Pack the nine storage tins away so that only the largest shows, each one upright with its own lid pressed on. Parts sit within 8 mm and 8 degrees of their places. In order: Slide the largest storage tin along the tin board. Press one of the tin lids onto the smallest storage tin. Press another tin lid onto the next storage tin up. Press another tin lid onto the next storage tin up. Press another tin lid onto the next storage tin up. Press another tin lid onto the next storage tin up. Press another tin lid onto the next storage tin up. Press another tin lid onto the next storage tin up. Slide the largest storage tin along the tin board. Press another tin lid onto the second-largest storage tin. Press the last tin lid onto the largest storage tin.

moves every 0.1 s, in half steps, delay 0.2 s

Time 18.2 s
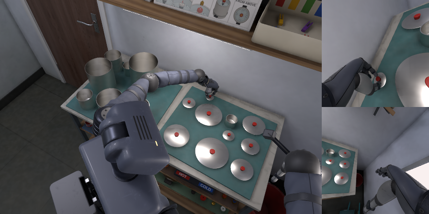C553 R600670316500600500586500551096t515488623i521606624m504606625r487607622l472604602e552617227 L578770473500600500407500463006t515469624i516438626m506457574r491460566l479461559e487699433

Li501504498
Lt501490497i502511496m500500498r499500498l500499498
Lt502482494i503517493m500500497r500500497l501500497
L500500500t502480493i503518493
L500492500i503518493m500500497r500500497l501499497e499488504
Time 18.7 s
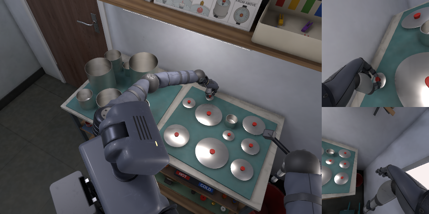C553 R600670316500600500586500551096t515488623i521606624m504606625r487607622l472604602e552617227 L578771473500600500407500463003t515467624i516442625m507457573r490459564l479461558e487699432

L496482499m500500497r500500497l501500498
L474470498500502500500m500500497l500500498
L448464494500504500500m500500497r500500497l500500498
L424456491500506500500
L408454487500506500500m500500497r500500497l500499498
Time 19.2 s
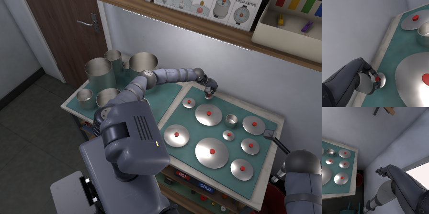C553 R601670316500600500586500551096t515488623i521606624m504606625r487607622l472604602e552617227 L573765473500600500406500465003t515467624i516442625m507456568r491460560l479461554e479694437

L399456486500508500500
L398460482498510501500m500500497r499499498l500499498e387468515
L399462480498510501500e393466507
L398464482498510501500
L398466482498512501500t503481493m500499498r500499499l500499499
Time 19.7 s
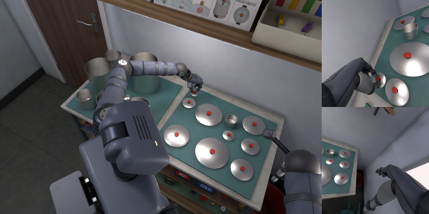C553 R600670316500600500586500551096t515488623i521606624m504606625r487607622l472604602e552617227 L547754469501600501404501472003t515467624i516442625m507456565r490459557l479459552e449685443

L398466482498512501500
L396466483499512503500
L396466483501514502500r500498499
L398468482500514500500
L398468482498512501500
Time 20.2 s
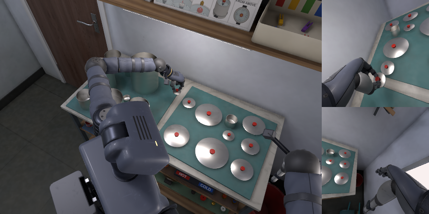C553 R600670316500600500586500551096t515488623i521606624m504606625r487607622l472604602e552617227 L519745464500600501402500482003t515466624i516441625m507455563r490458556l478458551e421680438

L396470485498512501500
L395470485498512501500
L395470487498512501500
L393472488498512501500e425492436
L394478490500510500500e433498433
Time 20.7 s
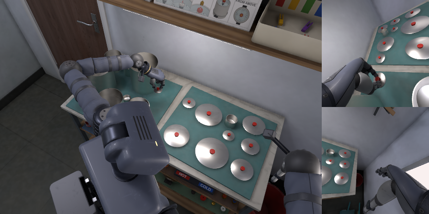C553 R600670316500600500586500551096t515488623i521606624m504606625r487607622l472604602e552617227 L494738460500600500400500492003t515466624i516441625m507455563r490457556l478458551e402675427

L394482496500508500500e441500435
L392490503499508503500
L393498513498508501500
L397514527
L407530538500502500500
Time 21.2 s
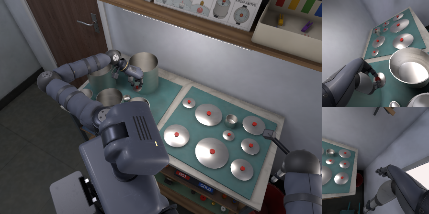C553 R600670316500600500586500551096t515488623i521606624m504606625r487607622l472604602e552617227 L462733459501600500400500501003t515466624i516441625m507455563r490457556l478458551e383674407

L426554545
L449572544
L475586533501498502500
L497588518501494502500
L518576496501492502500
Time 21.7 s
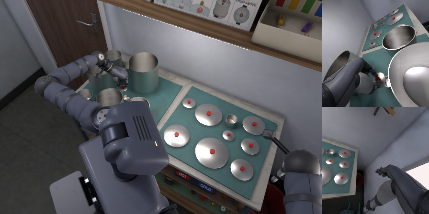C553 R600670316500600500586500551096t515488623i521606624m504606625r487607622l472604602e552617227 L445749469501600500400501501003t515466624i516441625m507455563r490457556l478458551e383678407

L527556485
L519530486500496500500
hold
hold
hold
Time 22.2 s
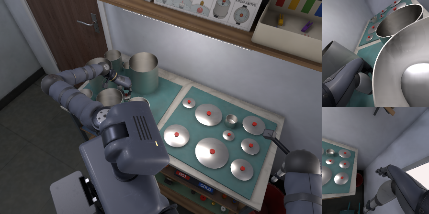C553 R600670316500600500586500551096t515488623i521606624m504606625r487607622l472604602e552617227 L449761467500600500400500497003t515466624i516441625m507455563r490457556l478458551e386680410

L500500500501500502500
L500500500499500504500
L500504500
L500508500
L500510500
L500510500
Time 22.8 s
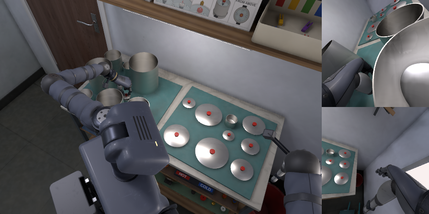C553 R600670316500600500586500551096t515488623i521606624m504606625r487607622l472604602e552617227 L449762467498600500400498497003t515466624i516441625m507455563r490457556l478458551e386679411

L500510500
L500512500
L500512500
L499512498
L499516498
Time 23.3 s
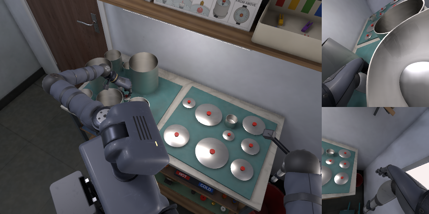C553 R600670316500600500586500551096t515488623i521606624m504606625r487607622l472604602e552617227 L449765468498600500400498496003t515466624i516442625m507455563r490457556l478458551e387680412

L498520501
L497524499
L497528499
L496534499
L496536499
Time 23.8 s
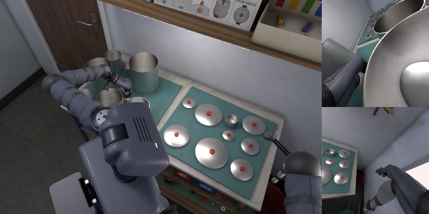C553 R600670315500600500586500551096t515488623i521606624m504606625r487607622l472604602e552617227 L449765467499600500400499496003t515467624i516442625m507455563r490457556l478458551e387681412

L500504506500500500500
hold
Lt502481494i503518493
L498506501500500500500
hold
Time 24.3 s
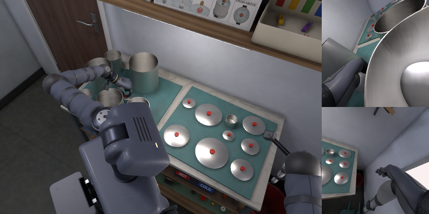C553 R600670316500600500586500551096t515488623i521606624m504606625r487607622l472604602e552617227 L449765468499600500400499496003t516467624i516443625m507455563r490457556l478458551e387680412

hold
L501496504
L499486503
L500474500
L500466500
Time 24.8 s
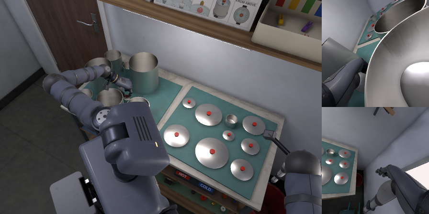C553 R600670316500600500586500551096t515488623i521606624m504606625r487607622l472604602e552617227 L449764468499600500400499496003t515467624i516442625m507455563r490457556l478458551e387680412

L499476498
hold
hold
hold
hold
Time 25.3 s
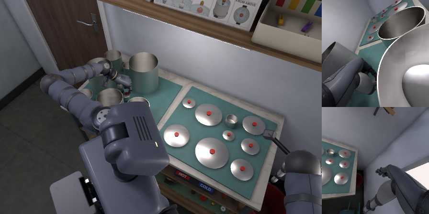C553 R600670316500600500586500551096t515488623i521606624m504606625r487607622l472604602e552617227 L449759468499600500400499496003t515467624i516442625m507455563r490457556l478458551e386679410

hold
L519488481500510500500
L540478462500518500500
L563472453500522500500
L582468453500524500500
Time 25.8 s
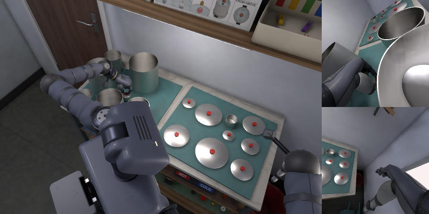C553 R600670316500600500586500551096t515488623i521606624m504606625r487607622l472604602e552617227 L452758466500600500400500501003t515467624i516442625m507455563r490457556l478458551e386678410

L597470467500522500500
L601476482500518500500
L604480492498516501500
L607482493500514500500
L608486489499510498500
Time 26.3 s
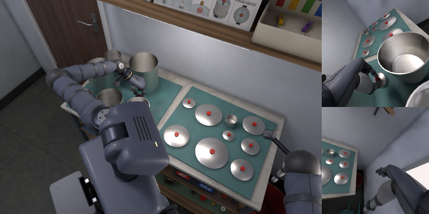C553 R600670316500600500586500551096t515488623i521606624m504606625r487607622l472604602e552617227 L476750457499600501402499520003t515467624i516442625m507455563r490457556l478458551e395677421

L606486485499508498500
L603486482500506500500
L602488478502506499500
L603488475
L605490473500504500500
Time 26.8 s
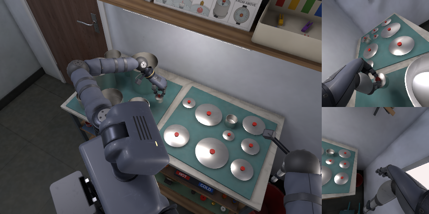C553 R600670316500600500586500551096t515488623i521606624m504606625r487607622l472604602e552617227 L504747453499600500404499528003t515467624i516442625m507455563r490457556l478458551e414679434

L604490471e584498532
L602490470e584494526
L602490470501502497500e588496520
L603492469
L603492469
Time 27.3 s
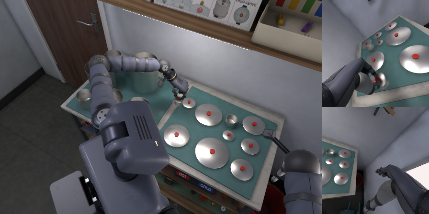C553 R600670316500600500586500551096t515488623i521606624m504606625r487607622l472604602e552617227 L532744446499600500405499531003t515467624i516442625m507455563r490457556l478458551e437679442

L602494470500498500500
L601496468
L603496467e600496491
L603498467e602494484
L601500468
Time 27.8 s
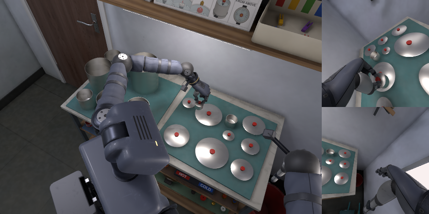C553 R600670316500600500586500551096t515488623i521606624m504606625r487607622l472604602e552617227 L560743437499600500405499531003t515467624i516442625m507455563r490457556l478458551e464679443

L599506468502498499500
L599510468
L591514471501498497500
L582520474
L567522479
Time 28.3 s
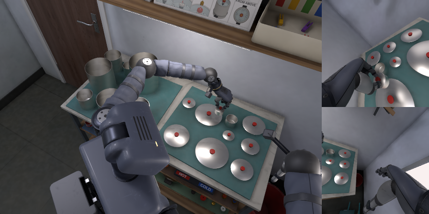C553 R600670316500600500586500551096t515488623i521606624m504606625r487607622l472604602e552617227 L588744429499600500405499530003t515467624i516442625m507455563r490457556l478458551e491681434

L549522482500498500500
L527512491
hold
hold
L498500501
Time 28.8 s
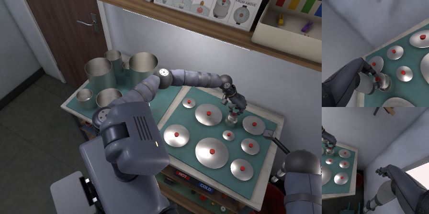C553 R601670316500600500586500551096t515488623i521606624m504606625r487607622l472604602e552617227 L602749424499600500404499529003t515467624i516442625m507455563r490457556l478458551e502686426

hold
hold
L500500500t501482494i504519492
hold
hold
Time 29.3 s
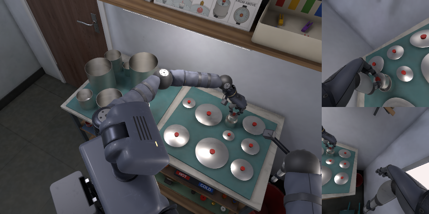C553 R600670316500600500586500551096t515488623i521606624m504606625r487607622l472604602e552617227 L601749424499600500404499529003t515467624i516442625m507455563r490457556l478458551e502686426

hold
Lt506482494i498518492
hold
hold
Lt508481494
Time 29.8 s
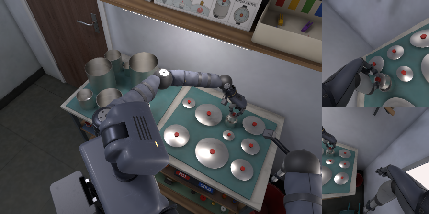C553 R600670316500600500586500551096t515488623i521606624m504606625r487607622l472604602e552617227 L601749425499600500404499529003t511467624i519443625m507455563r490457556l478458551e502686426

hold
hold
Lt502480493i503517493
hold
hold
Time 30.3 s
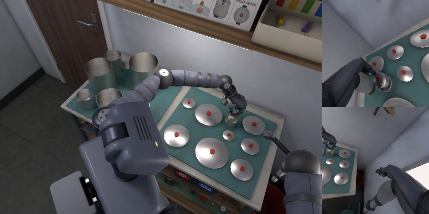C553 R600670316500600500586500551096t515488623i521606624m504606625r487607622l472604602e552617227 L601749425499600500404499529004t518468624i516443625m507455563r490457556l478458551e502686426

hold
L503500503502500506500
L506502504505500509500t500480493
L508504504506500511500
L507504502504500511500
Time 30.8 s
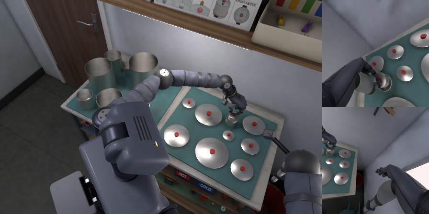C553 R600670316500600500586500551096t515488623i521606624m504606625r487607622l472604602e552617227 L602749425497600501404497529004t517468624i516443625m507455563r490457556l478458551e504685424

L505506503502500508500
L501512502
L498524501e503508495
L498530501e504510494
L500538500
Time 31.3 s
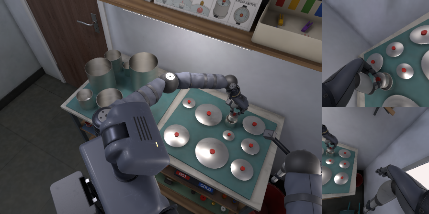C553 R600670316500600500586500551096t515488623i521606624m504606625r487607622l472604602e552617227 L603751426490599504405490529004t516468624i516443625m507455563r490457556l478458551e509686421

L500544500
L500540500
L500530500
L500518500
L500508500t500485495i502513495
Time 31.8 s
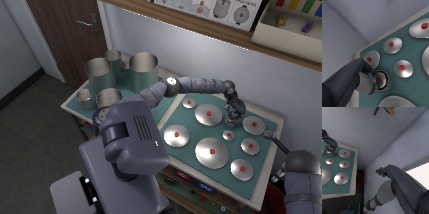C553 R601670316500600500586500551096t515488623i521606624m504606625r487607622l472604602e552617227 L602762426490599504405490529004t516468624i516443625m507455563r490457556l478458551e510692418

L500504500t500495499i501505499
Lt500501500i500499500
Lt500502500i500498500
Lt500502500
hold
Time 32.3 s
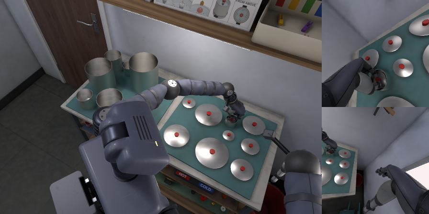C553 R600670316500600500586500551096t515488623i521606624m504606625r487607622l472604602e552617227 L603764426491599504405490529006t516469625i516442625m507455563r490457556l478458551e510693417

Li499499500
Li499498500
L500492500
L500480500499500498500
L500462500499500496500t500499500i500499500m500500502r500501502l500501501
L497452497499500496500t500503499i500495500m500503504r500504504l501503503
L490456482498506494500t499503500i499494501m500501507r500501505l500501504
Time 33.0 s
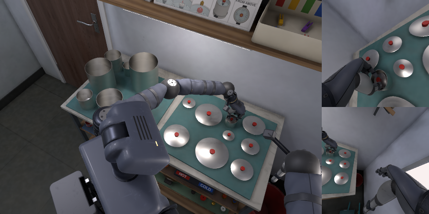C553 R600670316500600500586500551096t515488623i521606624m504606625r487607622l472604602e552617227 L603762426491600504405490529008t516471625i516439625m507455563r490457556l478458551e510692418

L483470461498514494500m500500504r500501503l500501503e469476529
L479492446496518495500m500500503r500499505l500500506e472486524
L478512438496520495500i500499500m499499504
L479534440496522495500
L482544445496522495500m499499504r500500502
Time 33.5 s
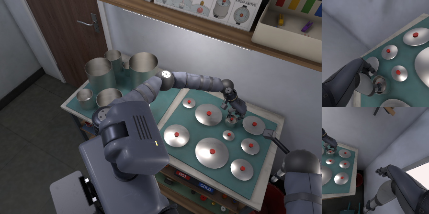C553 R600670316500600500586500551096t515488623i521606624m504606625r487607622l472604602e552616227 L599754417497600502408496539014t515474625i515433626m507457569r490459562l478461557e502687426

L487550454497520497500m500500502
L493546464497516499500m500500502r500501501
L496530480498510501500r500501501
L498510494500504500500
hold
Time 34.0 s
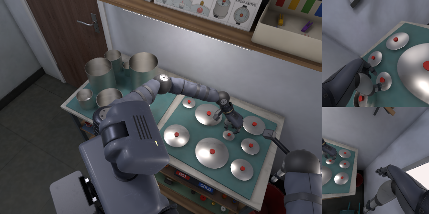C553 R600670316500600500586500551096t515488623i521606624m504606625r487607622l472604602e552616227 L596765404500600500416500554015t515474625i515432626m506457573r490459565l478460559e502695425

hold
hold
L500500500
L501502502
L501504504
L501508504
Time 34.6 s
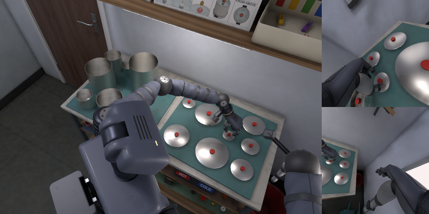C553 R600670316500600500586500551096t515488623i521606624m504606625r487607622l472604602e552616227 L596766404500600500417500555015t515474625i515432626m506456574r490460566l478460559e502695424

L501514504
L501518502t500494500i500506500
L500520500
L500516500t500494500i500507500
L498510501t500494500i501507500
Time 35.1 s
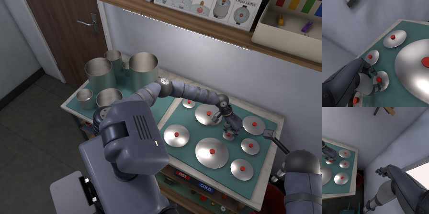C553 R600670316500600500586500551096t515488623i521606624m504606625r487607622l472604602e552616227 L596769405500600500417500555009t515470625i515436626m506456574r490460566l478460559e502698423

L498506501t500497500i501507500
Lt500493497i501508497
Lt501485495i502515494m500500497r500500497l501500498
Lt503478492i504520491
Lm500500497r500500497l501500497
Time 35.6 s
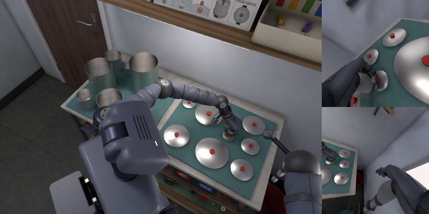C553 R600670316500600500586500551096t515488623i521606624m504606625r487607622l472604602e552616227 L596771405500600500417500555005t515468624i516440626m506456574r490460565l478460559e502698423

L500496500m500500497r500500497
L499490498m500500497r500500497l500500498e499486504
L500470494500498500500m500500497r500500497l500500498
L499444484500492500500
L499428484500488500500m500500497r500500497l500499498
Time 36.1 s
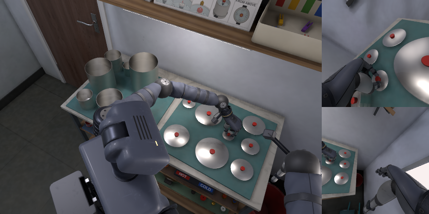C553 R600670316500600500586500551096t515488623i521606624m504606625r487607622l472604602e552617227 L596768404500600500416500555003t515467624i518441626m506456569r490460561l479460555e502696424

L503426497500486500500
L508438518500484500500e493456511
L514456544498482501500t505479492m500500497r500499498l500499498e496468506
L517478566498480501500
L520504582500482500500
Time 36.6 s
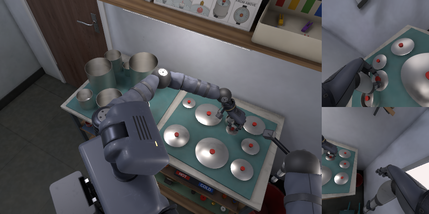C553 R600670316500600500586500551096t515488623i521606624m504606625r487607622l472604602e552616227 L598751407500600500409500542003t515467624i518441626m506456565r490460558l478459553e500684428

L519520580500484500500t504480493i501520492m500499499r499498499
L516530569500486500500
L512524544502490499500
L504512520
hold
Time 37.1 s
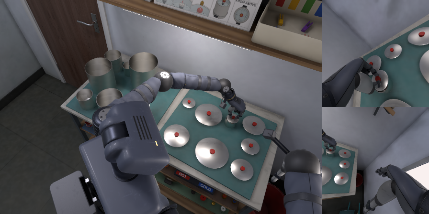C553 R600670316500600500586500551096t515488623i521606624m504606625r487607622l472604602e552617227 L602756425500600500404500529004t516466624i518440626m506455563r490458556l478458551e503689425

hold
L500498500
L500500500499500498500
L500500500497500497500
L498504501
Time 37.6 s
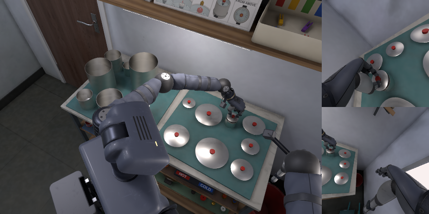C553 R600670316500600500586500551096t515488623i521606624m504606625r487607622l472604602e552617227 L602756426500600500404500529004t516466624i518440626m506455563r490457556l478458551e503690425

L498506501
L498510501
L500510500
L500512500
L500512500
